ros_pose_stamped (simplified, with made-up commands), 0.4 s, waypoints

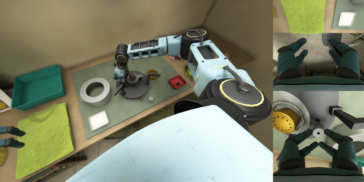R 514 -183 128, 15 10 -98, -37 93 4, 28, tips 19 -22 130, 19 22 131, -19 8 127, -19 -8 126. L 346 294 313, 0 -3 -100, -11 -99 3, 62, tips 19 39 131, 19 -39 131, -19 -39 131, -19 39 131. Base. Head -34 59. Camera 110 -37 664, 43 -29 -86, -56 -83 0
right_pose: {position: {x: 0.5141, y: -0.1833, z: 0.1282}, orientation: {x: -0.185, y: 0.978, z: 0.035, w: 0.084}}
right_gripper: {position: 0.0278}
right_thumb: {thumb_x: 0.0185, thumb_y: -0.0220, thumb_z: 0.1304}
right_index: {index_x: 0.0186, index_y: 0.0220, index_z: 0.1309}
right_middle: {middle_x: -0.0186, middle_y: 0.0079, middle_z: 0.1266}
right_ring: {ring_x: -0.0186, ring_y: -0.0082, ring_z: 0.1265}
left_pose: {position: {x: 0.3461, y: 0.2941, z: 0.3134}, orientation: {x: 0.998, y: -0.056, z: 0.001, w: 0.013}}
left_gripper: {position: 0.0617}
left_thumb: {thumb_x: 0.0186, thumb_y: 0.0390, thumb_z: 0.1312}
left_index: {index_x: 0.0186, index_y: -0.0389, index_z: 0.1311}
left_middle: {middle_x: -0.0186, middle_y: -0.0386, middle_z: 0.1312}
left_ring: {ring_x: -0.0186, ring_y: 0.0386, ring_z: 0.1313}
base: {forward: 0.0000, left: 0.0000, turn_left: 0.000}
head: {pan: -0.591, tilt: 1.030}

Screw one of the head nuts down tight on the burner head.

right_pose: {position: {x: 0.5024, y: -0.1724, z: 0.1287}, orientation: {x: -0.643, y: 0.755, z: 0.107, w: 0.070}}
right_gripper: {position: 0.0308}
right_thumb: {thumb_x: 0.0184, thumb_y: -0.0231, thumb_z: 0.1310}
right_index: {index_x: 0.0186, index_y: 0.0234, index_z: 0.1307}
right_middle: {middle_x: -0.0186, middle_y: 0.0200, middle_z: 0.1301}
right_ring: {ring_x: -0.0186, ring_y: -0.0192, ring_z: 0.1300}
left_pose: {position: {x: 0.3465, y: 0.2942, z: 0.3132}, orientation: {x: 0.998, y: -0.056, z: 0.001, w: 0.013}}
left_gripper: {position: 0.0621}
left_thumb: {thumb_x: 0.0186, thumb_y: 0.0392, thumb_z: 0.1312}
left_index: {index_x: 0.0186, index_y: -0.0384, index_z: 0.1312}
left_middle: {middle_x: -0.0186, middle_y: -0.0384, middle_z: 0.1312}
left_ring: {ring_x: -0.0186, ring_y: 0.0389, ring_z: 0.1313}
base: {forward: 0.0000, left: 0.0000, turn_left: 0.001}
